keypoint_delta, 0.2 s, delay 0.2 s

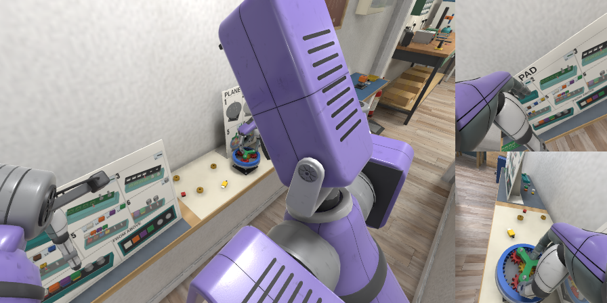R 103 576 769, 7 97 -23, -95 0 -30, 28, tips 15 15 124, 15 72 125, 6 44 65, -10 42 58. L -276 370 227, 0 100 0, 76 0 -65, 96, tips 15 12 123, 21 -106 124, 4 -106 125, -13 -107 122. Base. Camera 1544, 2 61 80, 100 -3 0

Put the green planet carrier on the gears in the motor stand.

R496502499488500497518501507t500512498i501490498m500501498r500501499 L500500500 B500500500
